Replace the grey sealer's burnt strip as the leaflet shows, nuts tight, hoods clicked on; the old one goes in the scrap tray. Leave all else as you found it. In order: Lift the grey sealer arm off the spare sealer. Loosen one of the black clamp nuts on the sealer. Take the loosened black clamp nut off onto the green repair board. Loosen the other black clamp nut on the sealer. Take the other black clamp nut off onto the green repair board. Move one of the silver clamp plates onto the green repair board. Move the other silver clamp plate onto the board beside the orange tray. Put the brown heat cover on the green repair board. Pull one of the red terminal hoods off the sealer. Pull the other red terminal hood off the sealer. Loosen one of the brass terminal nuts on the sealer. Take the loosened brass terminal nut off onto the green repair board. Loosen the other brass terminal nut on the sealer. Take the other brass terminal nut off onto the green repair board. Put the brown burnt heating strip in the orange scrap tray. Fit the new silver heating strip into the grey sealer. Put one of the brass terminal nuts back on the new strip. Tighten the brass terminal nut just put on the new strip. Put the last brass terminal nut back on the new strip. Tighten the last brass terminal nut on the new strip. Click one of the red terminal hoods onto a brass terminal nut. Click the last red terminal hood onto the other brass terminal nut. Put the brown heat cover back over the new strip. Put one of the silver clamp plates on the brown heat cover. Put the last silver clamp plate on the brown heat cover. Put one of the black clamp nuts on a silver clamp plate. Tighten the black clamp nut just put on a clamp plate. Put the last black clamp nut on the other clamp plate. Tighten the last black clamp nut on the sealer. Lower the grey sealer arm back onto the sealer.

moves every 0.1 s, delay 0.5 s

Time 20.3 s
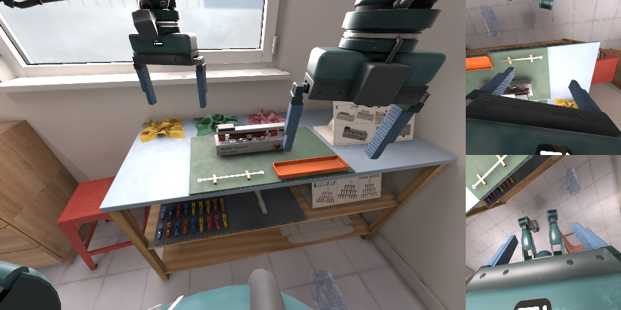C538 R536538304500600501599500485110e603495272 L469536346500600500401500515110e412493298 E509538

hold
B503498500
B511493500
B521487499
B532480499
B542475499
B548471499
B553468498
B556466498
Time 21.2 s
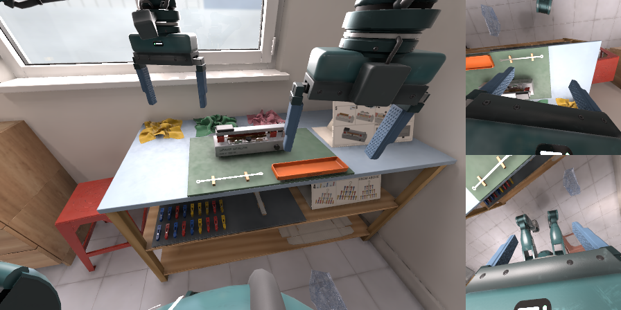C538 R536538304500600501599500485110e602495272 L469536346500600500401500515110e412493298 E509538

B556466498
B554467499
B549469499
B543473499
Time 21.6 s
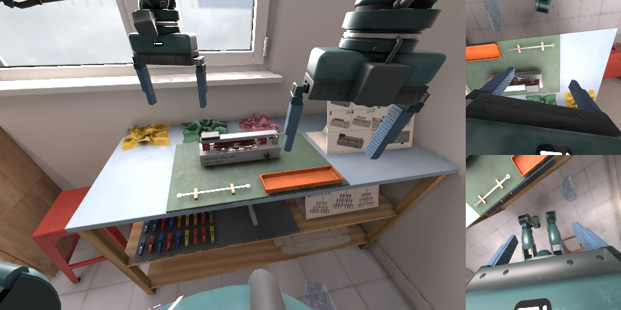C538 R536538304500600501599500485110e601495270 L469536346500600500401500515110e410493296 E509538

B535478499
B525485499
B514492499
hold
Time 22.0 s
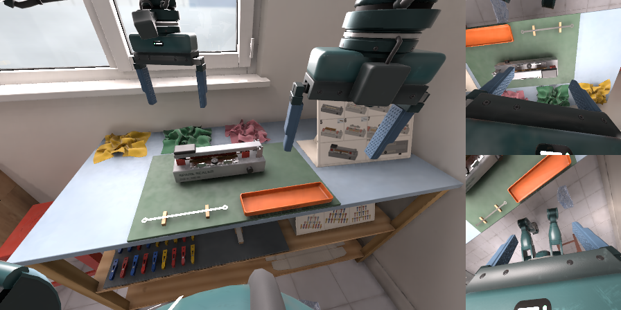C538 R536538304500600500599500485110e601495270 L469536346500600500401500515110e410493296 E509538

hold
hold
hold
hold
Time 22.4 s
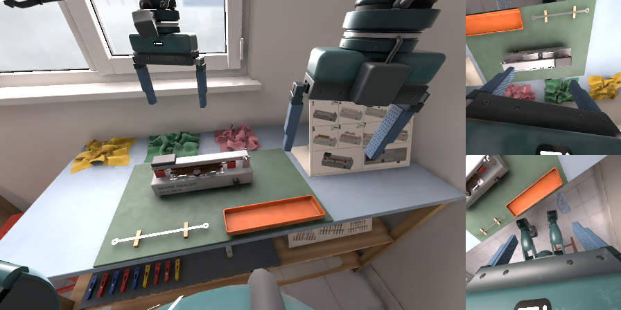C538 R536538304500600500599500485110e602495271 L469536346500600499401500515110e412493297 E509538

hold
E504503
E519514
E535526
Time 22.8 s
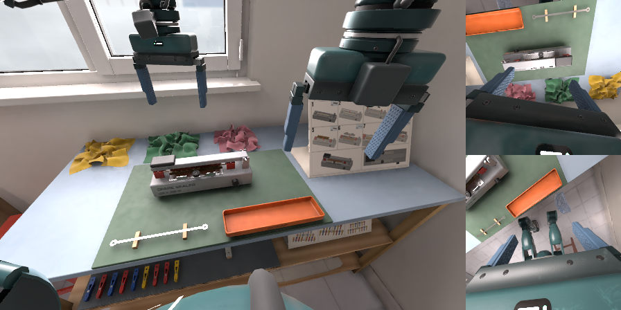C538 R536538304500600501599500485110e603495272 L469536346500600500401500515110e412493298 E509538

E540530
E529522
hold
hold
hold
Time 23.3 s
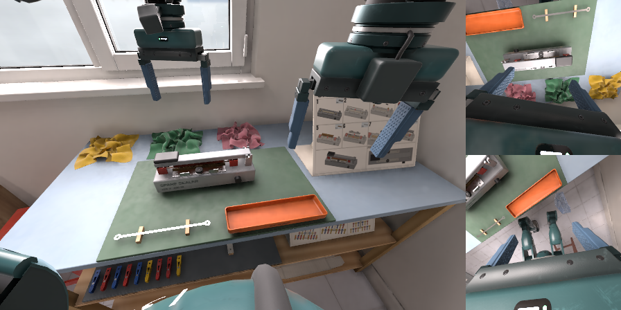C541 R541537302500600501598500479110e605494266 L476535349500600500402500521110e417493304 E512541

hold
hold
hold
hold
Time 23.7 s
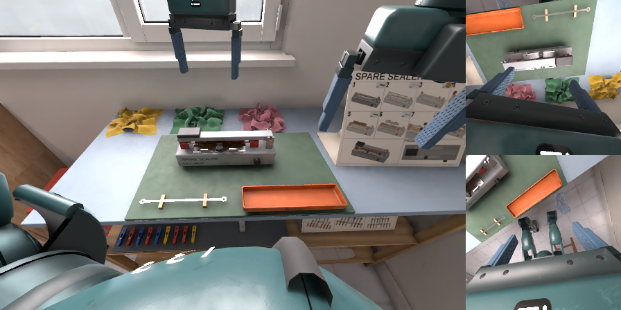C545 R547536299500600501595500469110e608493257 L488534351500600500405500530110e424491313 E518545

R502500499 L500504501500493500460
R505500498 L501509502500484500460
R510500497 L502516505500471500460
R514500495 L503522507500460500463e503498500
R519500494 L503526507500453500500e505497499
R524500492 L503527507500449500500e503502503
R528500491 L503527508500447500500e502507506
